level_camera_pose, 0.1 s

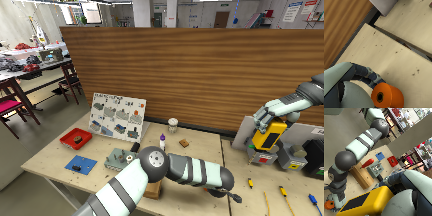R 317 271 280, 0 100 0, -99 0 13, 35, tips 14 10 105, 19 57 105, 4 58 104, -9 58 102. L 223 648 304, -1 100 -1, -27 -1 -96, 37, tips 13 -12 105, 20 -61 106, 5 -63 105, -8 -34 49. Base. Camera 675, 0 56 83, 100 0 0
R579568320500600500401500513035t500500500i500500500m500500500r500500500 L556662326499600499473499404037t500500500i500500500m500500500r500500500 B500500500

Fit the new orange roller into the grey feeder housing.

R579567320500600500401500513020t503546483i497475489m500485493r500495499 L555657326500600499473499404022t500489499i499504500m500505499
